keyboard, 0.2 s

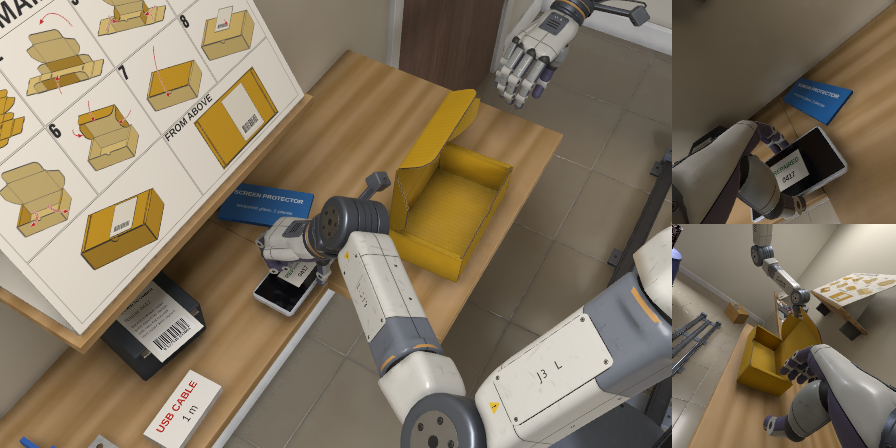R 320 856 933, -25 93 -28, -63 -37 -68, 60, tips 15 9 124, 21 84 126, 4 85 126, -12 85 121, -27 87 110. L -62 945 647, -1 100 1, 85 1 -52, 67, tips 15 -4 124, 24 -86 125, 7 -86 125, -10 -42 56, -22 -42 51. Base. Camera 1809, 0 79 61, 100 0 0

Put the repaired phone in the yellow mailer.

L> d6 r2 s3 x14
